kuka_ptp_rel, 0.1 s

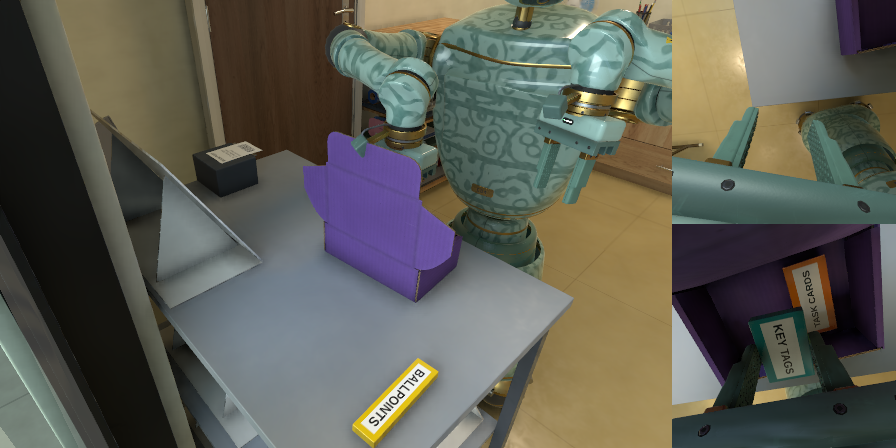R joints 118 5 -98 71 138 -107 104, 571 8 121, 0 0 -100, -8 -100 0, 47. L joints 128 55 -89 119 144 -119 79, 472 234 197, 14 -1 -99, -44 -90 -5, 50. Torso joints 190. Base. Camera 1159 381 534, -62 -55 -55, -66 75 0

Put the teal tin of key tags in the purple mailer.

R: PTP_REL {A1 -1.27, A2 -2.47, A3 0.18, A4 -3.50, A5 -0.93, A6 0.05, A7 -2.13}
R: GRIP(44.6)
